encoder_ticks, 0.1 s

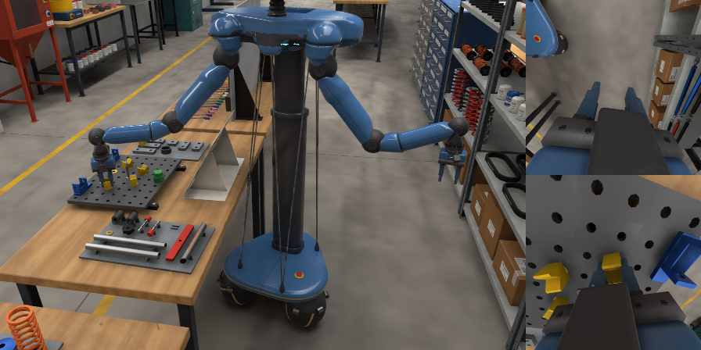R joints 44 39 55 0 -94 -85, 492 -620 60, 0 0 -100, 65 -76 0, 28. L joints 95 32 83 0 -114 85, 38 745 148, 0 1 -100, 0 100 1, 47. Torso joints 694. Base. Camera 1751 735 1028, -79 -37 -48, -42 91 -2
2553,2492,2672,2046,980,1080,28,3124,2414,2990,2047,749,3017,47,694,0,0,2048

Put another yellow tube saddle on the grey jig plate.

2550,2494,2662,2041,990,1082,45,3124,2414,2990,2047,749,3017,47,694,0,0,2048
